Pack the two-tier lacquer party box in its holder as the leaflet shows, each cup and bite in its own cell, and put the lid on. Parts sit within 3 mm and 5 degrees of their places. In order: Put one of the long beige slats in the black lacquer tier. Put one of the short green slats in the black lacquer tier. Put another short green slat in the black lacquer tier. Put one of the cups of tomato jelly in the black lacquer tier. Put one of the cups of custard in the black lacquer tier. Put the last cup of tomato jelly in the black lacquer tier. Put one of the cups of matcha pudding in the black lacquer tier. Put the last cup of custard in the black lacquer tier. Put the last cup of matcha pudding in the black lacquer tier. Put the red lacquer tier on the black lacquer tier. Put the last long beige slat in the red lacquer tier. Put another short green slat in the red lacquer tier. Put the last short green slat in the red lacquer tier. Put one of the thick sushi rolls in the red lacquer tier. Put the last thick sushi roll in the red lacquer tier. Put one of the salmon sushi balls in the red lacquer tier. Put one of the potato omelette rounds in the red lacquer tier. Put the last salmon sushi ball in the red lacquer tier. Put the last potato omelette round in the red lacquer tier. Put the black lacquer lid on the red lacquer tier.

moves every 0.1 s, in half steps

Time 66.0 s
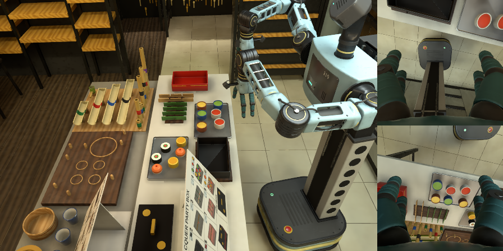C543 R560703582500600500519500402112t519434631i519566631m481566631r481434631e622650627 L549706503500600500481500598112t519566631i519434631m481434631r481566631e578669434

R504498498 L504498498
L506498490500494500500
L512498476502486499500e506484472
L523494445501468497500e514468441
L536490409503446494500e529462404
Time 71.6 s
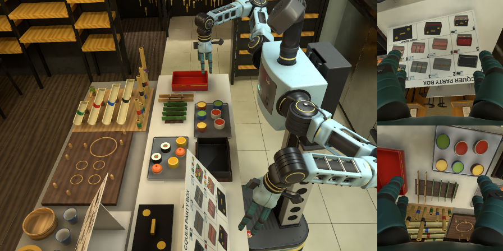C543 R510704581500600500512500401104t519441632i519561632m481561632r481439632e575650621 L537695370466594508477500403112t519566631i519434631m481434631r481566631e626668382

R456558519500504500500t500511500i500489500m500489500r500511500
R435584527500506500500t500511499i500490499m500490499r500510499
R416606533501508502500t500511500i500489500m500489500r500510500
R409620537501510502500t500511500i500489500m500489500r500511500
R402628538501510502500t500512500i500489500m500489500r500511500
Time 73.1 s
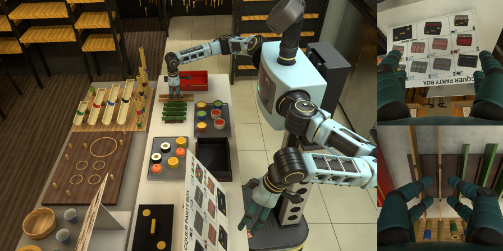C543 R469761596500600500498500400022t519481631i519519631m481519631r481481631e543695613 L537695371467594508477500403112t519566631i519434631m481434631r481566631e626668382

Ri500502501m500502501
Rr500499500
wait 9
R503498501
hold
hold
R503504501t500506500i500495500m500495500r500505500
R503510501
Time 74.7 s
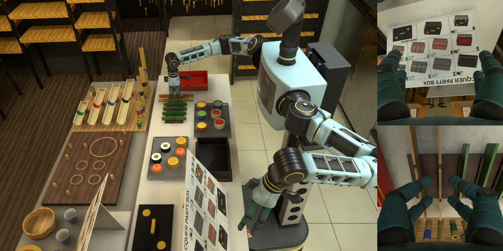C543 R469761596500600500498500400023t519481631i519520631m481520631r481480631e543695613 L537695371467594508477500403112t519566631i519434631m481434631r481566631e626668382

R502522499t500506500i500495500m500495500r500505500
R500530500t500506500i500495500m500495500r500505500
R500530500t500506500i500495500m500495500r500505500
R501524502t500506500i500495500m500495500r500505500
Rt500506500i500495500m500495500r500505500
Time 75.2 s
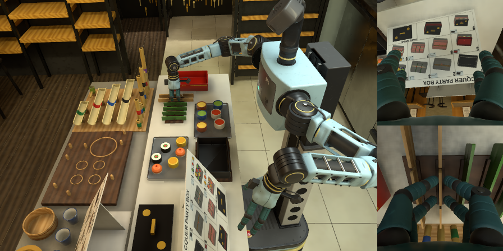C543 R469766596500600500498500400005t519491631i519512631m481512631r481488631e542697611 L537695371467594508477500403112t519566631i519434631m481434631r481566631e626668382

Rt500505500i500495500m500495500r500505500
Rt500501500i500499500m500497500r500505500
R502500499t500500499m500500499r500505500
Rt500507497i500492497m500493497r500505498
R502498499t500513494i500482492m500483492r500513493
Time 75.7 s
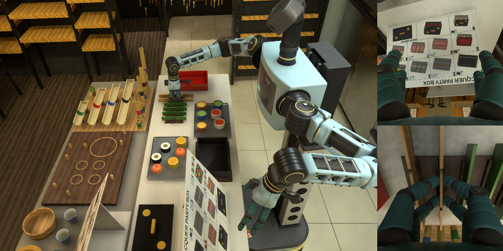C543 R469767596500600500498500400001t519493631i519510632m481510631r481493631e542697611 L537695370467594508477500403112t519566631i519434631m481434631r481566631e626668382

R503486501t500518491i500474486m500474486r500521487
R504470498498498501500t500518490i500474485m500474485r500522486
R510448481498488501500
R520434456500476500500
R536444418500462500500t500517491
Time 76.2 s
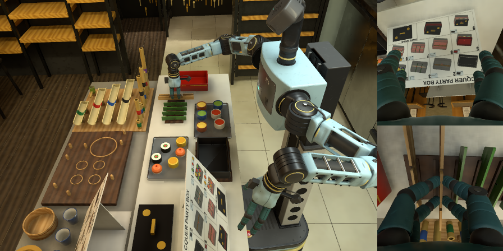C543 R470760594499600500503500400000t519495631i519509631m481508631r481494630e544694613 L537695371467594508477500403112t519566631i519434631m481434631r481566631e626668382

R549464386500452500500
R559482363499446498500
R564488354499444498500
R563490352499444498500
R564490351499444498500
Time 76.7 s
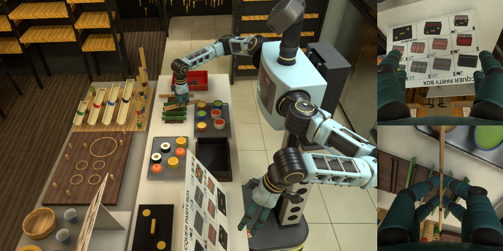C543 R481755567499600500539501408000t519495631i519509631m481508631r481494630e543696612 L537695370467594508477500403112t519566631i519434631m481434631r481566631e626668382

R563490352499444498500
R564490354499442498500e456540451
R564490354497442499500
R564490354497444499500
R564488354498444501500
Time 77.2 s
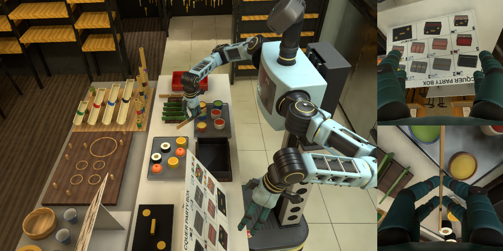C543 R494753537500600500572500431000t519495631i519509631m481508631r481494630e534704601 L537695370467594508477500403112t519566631i519434631m481434631r481566631e626668382

R564488354498444501500
R564488354498444501500e437524397
R564488354499444498500e428500393
R562490355499444498500e427486387
R563490357499444498500e432478380
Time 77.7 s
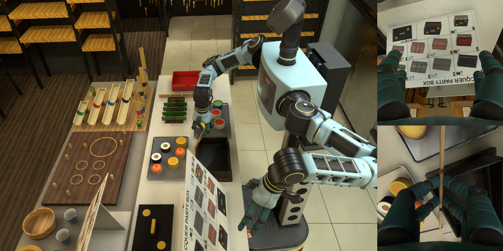C543 R507751506500600501594500465000t519495631i519509631m481508631r481494630e521708580 L537695370467594508477500403112t519566631i519434631m481434631r481566631e626668382

R558492366497446499500e446476379
R554494379498452501500e463480386
R539506414498464501500
R523518449497476499500
R510520481i500474484
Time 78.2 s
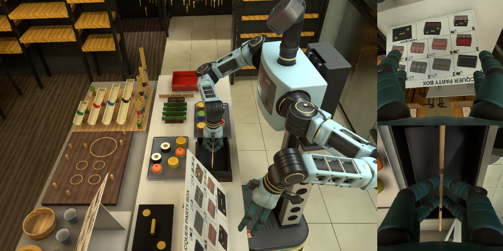C543 R516751483500600501600501496000t519495631i519509631m481508631r481494630e513705559 L537695370467594508477500403112t519566631i519434631m481434631r481566631e626668382

hold
hold
hold
hold
R498502501500498496500 Lt500494500i500506500m500506500r500494500
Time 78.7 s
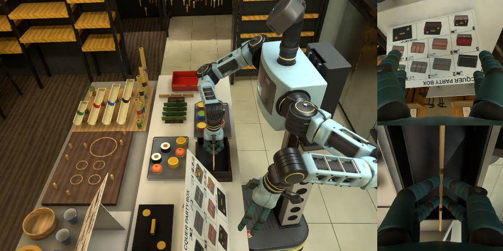C543 R517753482500600500600500498000t519495631i519509631m481508631r481494630e514706559 L537695370467594508477500403112t519566631i519434631m481434631r481566631e626668382

R496508502502496490500 Lt500488500i500512500m500512500r500488500
R495520503502496490500 Lt500488500i500512500m500512500r500488500
R497532504 Lt500489500i500511500m500511500r500489500
R499538503 Lt500489500i500511500m500511500r500489500
R501542502 Lt500489500i500511500m500511500r500489500
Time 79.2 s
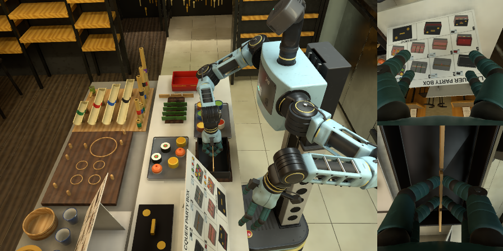C543 R516757483505600501600495500000t519495631i519509631m481508631r481494630e514707559 L537695370467594508477500403083t519549631i519450631m481450631r481550631e626668382

R503540501 Lt500489500i500511500m500511500r500489500
R503536501 Lt500489500i500511500m500511500r500489500
R501530502 Lt500489500i500511500m500511500r500489500
R501524502 Lt500488500i500511500m500511500r500489500
R501516502 Lt500495500i500512500m500512500r500488500
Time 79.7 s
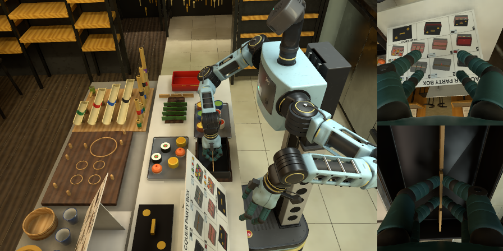C543 R516764482505600501600495500000t519495631i519509631m481508631r481494630e516709559 L537695370467594508477500403049t519531631i519466632m481466632r481534632e626668382

Lt500494500i500505500m500505500r500495500
Li500506500m500506500r500494500
Lt500491498i500512497m500512497r500488497
Lt500498499i500502499m500502499r500498499
Lt500501500i500499500m500499500r500501500
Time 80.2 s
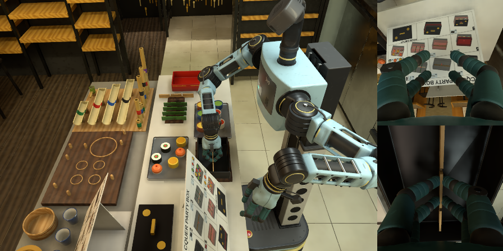C543 R516765482505600501600495500000t519495631i519509631m481508631r481494630e516710559 L537695370467594508477500403028t519522630i519478630m481478630r481522630e626668382

Li500497501m500497501r500503501
hold
L503496505
hold
hold
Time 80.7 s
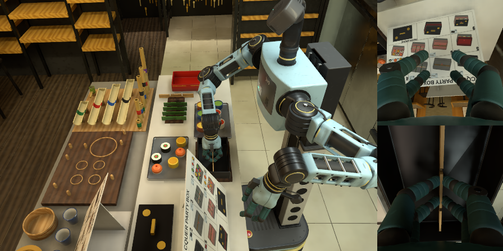C543 R516765482505600501600495500000t519495631i519509631m481508631r481494630e516710559 L537695371467594508477500403034t519525631i519475631m481475631r481525631e626668382

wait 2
Rt500508496i500486493m500487494r500512494
R501498502t499500500i500499500m500499500r500499500
Rt500498500i500502500m500502500r500498500
R501496502t500496500i500504500m500504500r500496500
R501484502t500489499i500510499m500510499r500490500
R500464504500498500500t500485499i500512499m500513499r500487500
R493434517500484500500t500490500i500507500m500508500r500491501
